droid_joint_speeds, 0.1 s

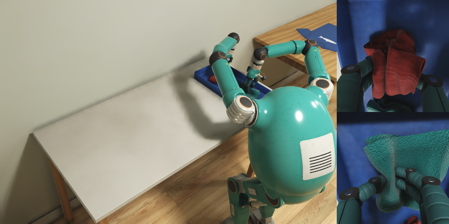R joints 125 59 -78 119 103 -82 -21, 420 -56 845, -3 9 -100, -31 95 9, 8, tips 0 -15 143, 12 10 146, -12 10 146. L joints 134 27 -95 51 -74 99 -21, 604 37 849, -8 25 -96, 30 -92 -26, 10, tips 0 11 144, 12 -16 146, -12 -15 146. Torso joints 319. Base. Camera -824 997 1976, 69 -30 -65, -36 -93 5

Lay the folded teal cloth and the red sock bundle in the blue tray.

[-0.08, 0.07, -0.03, 0.03, -0.07, 0.04, -0.06, 1.00, 0.000, 0.000, 0.000, 0.000, 0.000, 0.000, 0.000, 0.000, 0.000, -0.05, -0.13, -0.01, -0.17, -0.02, -0.03, -0.05, 1.00, 0.000, 0.000, 0.000, 0.000, 0.000, 0.000, 0.000, 0.000, 0.000, 0.000, 0.000, 0.000, 0.00]
